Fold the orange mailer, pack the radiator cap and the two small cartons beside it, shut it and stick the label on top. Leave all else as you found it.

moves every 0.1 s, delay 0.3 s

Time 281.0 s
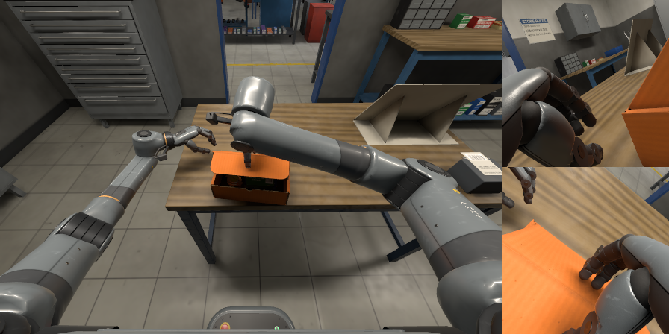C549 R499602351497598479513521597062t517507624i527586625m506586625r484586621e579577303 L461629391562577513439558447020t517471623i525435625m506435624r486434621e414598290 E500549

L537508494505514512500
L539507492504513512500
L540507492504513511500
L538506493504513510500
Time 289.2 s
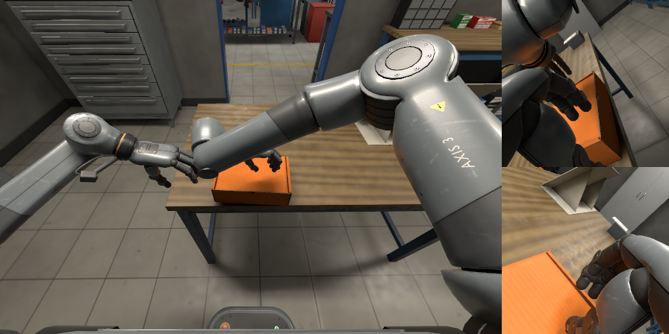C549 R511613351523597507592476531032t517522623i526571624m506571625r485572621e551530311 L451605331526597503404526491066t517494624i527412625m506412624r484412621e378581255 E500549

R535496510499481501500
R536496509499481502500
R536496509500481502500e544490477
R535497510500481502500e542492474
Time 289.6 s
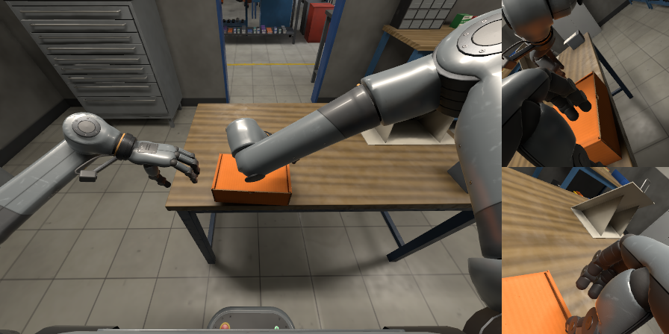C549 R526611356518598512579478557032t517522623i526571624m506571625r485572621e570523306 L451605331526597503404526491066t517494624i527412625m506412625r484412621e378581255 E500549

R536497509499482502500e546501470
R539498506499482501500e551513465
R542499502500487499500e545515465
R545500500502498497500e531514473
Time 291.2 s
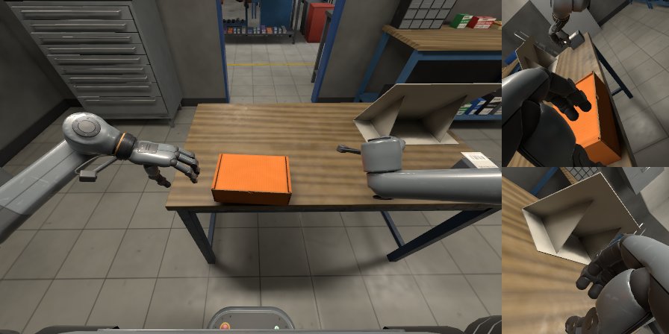C549 R605612353537592516563463568032t517522623i526571624m506571625r485572621e619532265 L451605331526597503404526491066t517494624i527412625m506412625r484412621e378581255 E500549

R551504491502510493500
R551504491503510492500
R550504491503510492500
R550504491503510493500
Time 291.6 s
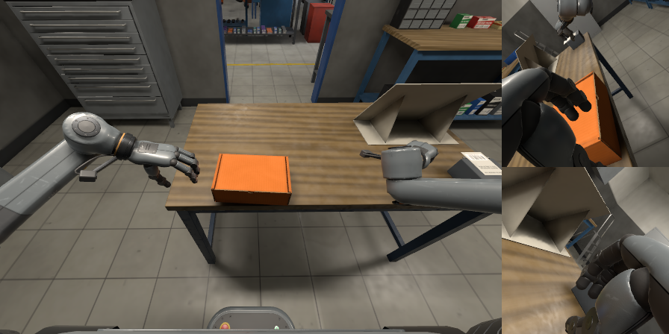C549 R628614349549586513568453556032t517522623i526571624m506571625r485572621e621534260 L451605331526597503404526491066t517494624i527412625m506412624r484412621e378581255 E500549

R551504491503510493500
R551504491503510493500
R551504491502510492500
R551504491502510492500
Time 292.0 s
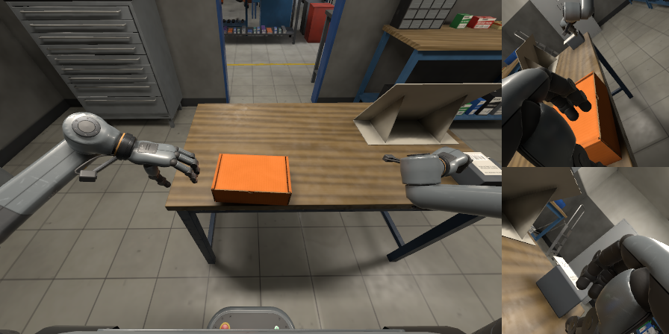C549 R651615345560580508570443543032t517522623i526571624m506571625r485572621e622537259 L451605331526597503404526491066t517494624i527412625m506412624r484412621e378581255 E500549

R551504491503510493500
R551504491503511493500
R539503493502508494500
R517501497
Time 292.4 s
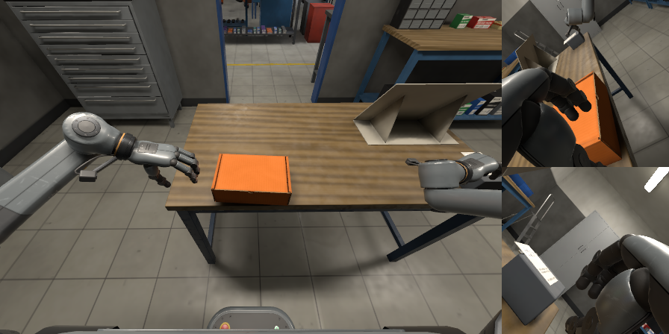C549 R674617340569572500569434530032t517522623i526571624m506571625r485572621e622541262 L451605331526597503404526491066t517494624i527412625m506412624r484412621e378581255 E500549

hold
R499499500
hold
hold
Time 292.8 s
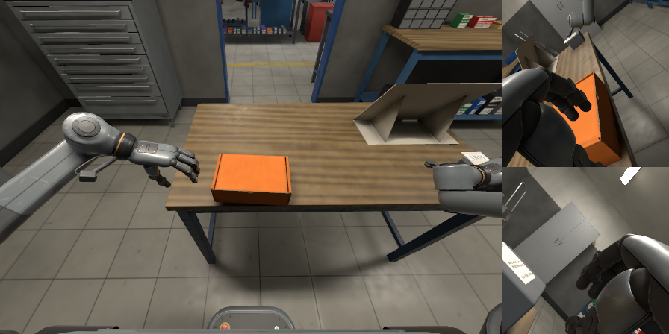C549 R690618337574567494566428521032t517522623i526571624m506571625r485572621e621546266 L451605331526597503404526491066t517494624i527412625m506412625r484412621e377581255 E500549

hold
hold
R499500499 L499500500
hold
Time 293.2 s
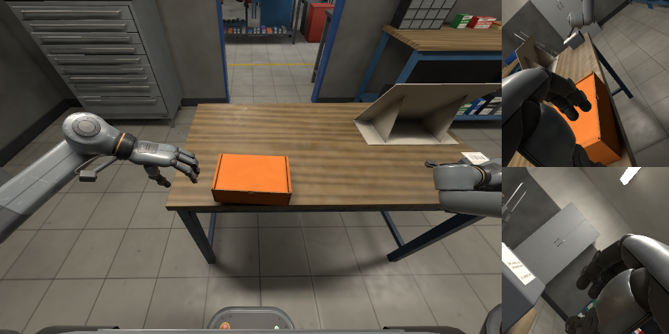C549 R690618337574567495566428521032t517522623i526571624m506571625r485572621e621546266 L451605331526597503404526491066t517494624i527412625m506412625r484412621e378581255 E500549

hold
hold
B504500499
B515500499
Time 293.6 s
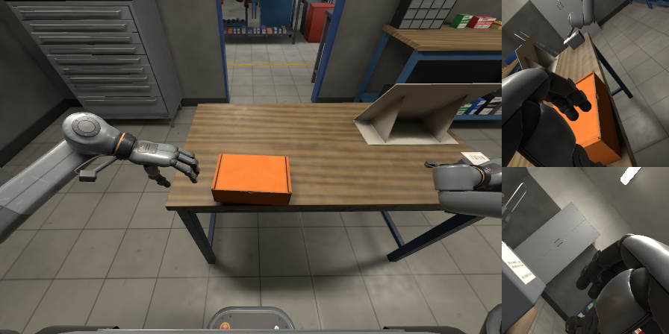C549 R690618337574567495566428521032t517522623i526571624m506571625r485572621e621546266 L451605331526597503404526491066t517494624i527412625m506412625r484412621e378581255 E500549

B529500500
L500502504499500500500 B543500501
B552500502
B555500501
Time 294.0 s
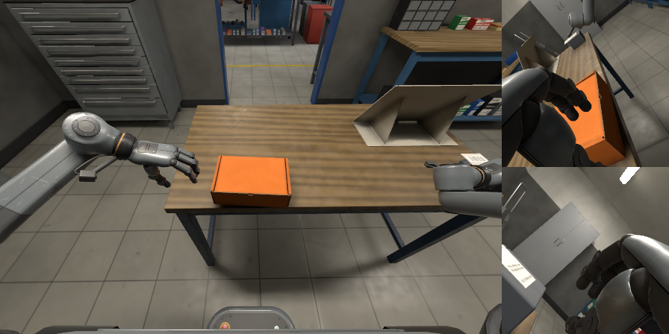C548 R690618338574567495566428520032t517522623i526571624m506571625r485572621e621546266 L451605332526597503404526491066t517494624i527412625m506412624r484412621e378581256 E500549

B553500501
R500498498 B547500501
B536500501
B522500500
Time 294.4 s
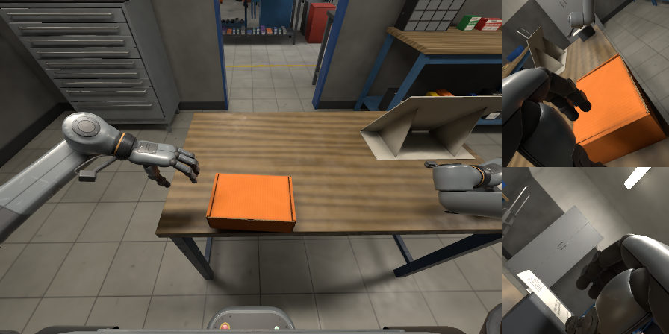C549 R690618337574567494566428521032t517522623i526571624m506571625r485572621e621546262 L451605331526597502404526491066t517494624i527412625m506412625r484412621e377581252 E500549

hold
hold
hold
hold
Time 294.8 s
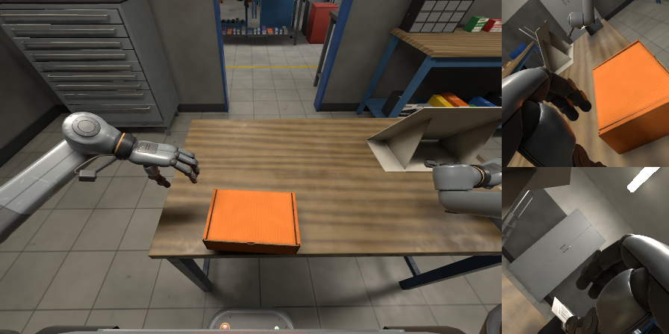C549 R690619337574567494566428521032t517522623i526571624m506571625r485572621e621546264 L451605331526597502404526491066t517494624i527412625m506412624r484412621e378581254 E500549

hold
hold
hold
hold
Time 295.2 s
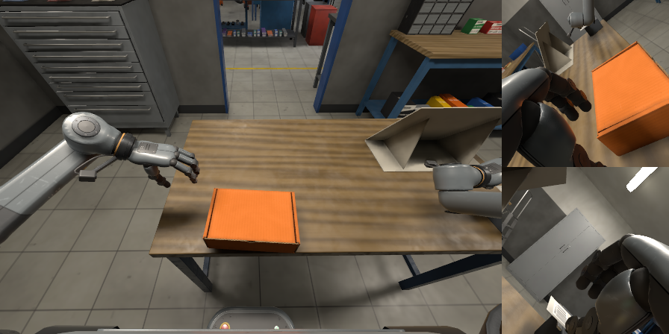C549 R690618337574567495566428521032t517522623i526571624m506571625r485572621e621546267 L451605331526597503404526491066t517494624i527412625m506412624r484412621e378581256 E500549

R512514500499503493500
R524528503499506487500
R529528504499505489500
R529519502499502494500
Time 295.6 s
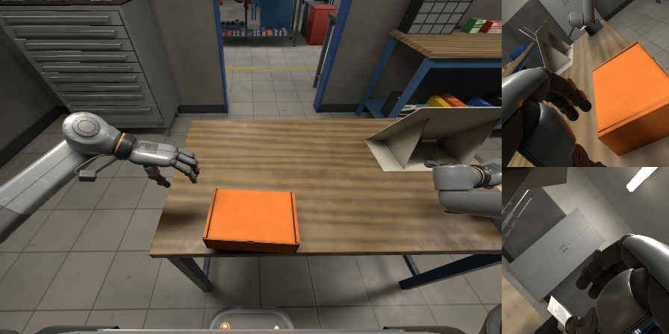C549 R691618337575566494565427520032t517522623i526571624m506571625r485572621e621546267 L451605331526597503404526491066t517494624i527412625m506412624r484412621e378581256 E500549

R524508499
R517502498500500499500
R509500499
hold
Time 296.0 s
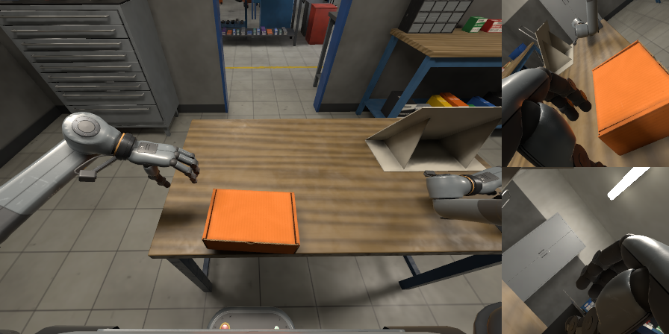C549 R703628337583555488556419518032t517522623i526571624m506571625r485572621e615564276 L451605331526597502404526491066t517494624i527412625m506412625r484412621e377581255 E500549

hold
hold
hold
hold
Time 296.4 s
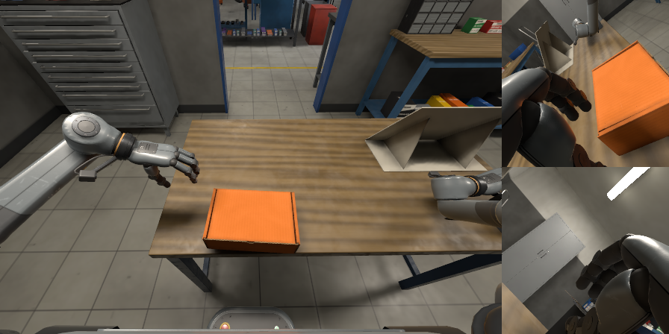C549 R706629337583555488556419518032t517522623i526571624m506571625r485572621e614568277 L451605331526597502404526491066t517494624i527412625m506412625r484412621e377581255 E500549

hold
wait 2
Rt500502500i500499500m500497500r500496500
Rt500504500i500497500m500495500r501494500
Rm500495500
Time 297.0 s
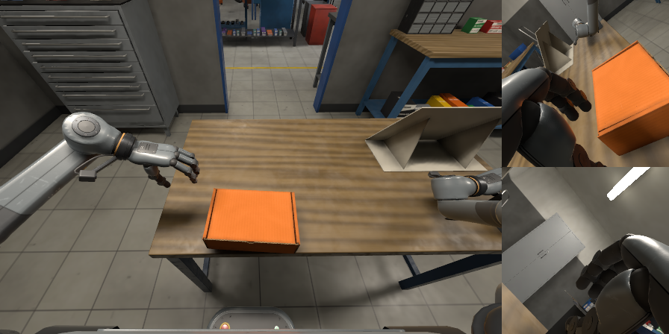C549 R706629337583555488556419518032t517522623i526571624m506571625r485572621e614568277 L451605331526597502404526491066t517494624i527412625m506412624r484412621e377581255 E500549

Rt500504500i500497500m500495500r501494500
Rt500503500i500497500m500495500r501494500
Rt500503500i500497500m500495500r501494500
Rt500503500i500497500m500495500r501494500
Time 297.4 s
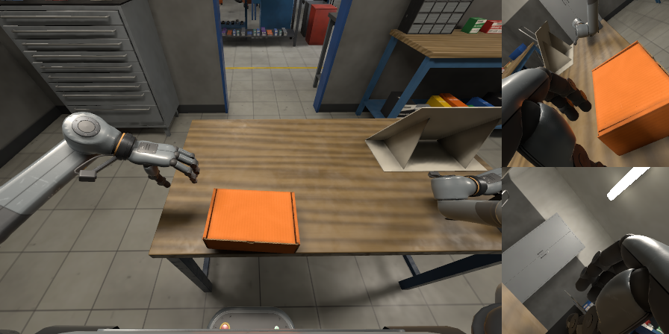C549 R706628337583555488556419518025t517526623i525568624m506566625r486566621e614568277 L451605331526597502404526491066t517494624i527412625m506412625r484412621e378581255 E500549

Rt500504500i500497500m500495500r501494500
Ri500497500m500495499r501494499
Rt500504500i500497500m500494499r501494499
Rt499504500i500497500m500495500
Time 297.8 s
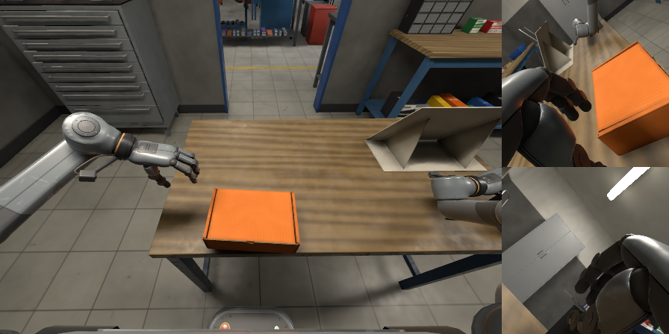C549 R706628338583555488556419518016t517529623i525565624m506560625r486558621e614568277 L451605331526597502404526491066t517494624i527412625m506412624r484412621e378581255 E500549

Rt499504500i500497500m500496500r500498500
Rt500504500i500496500m500497500
Rt500504500
Rt500504500i500496500
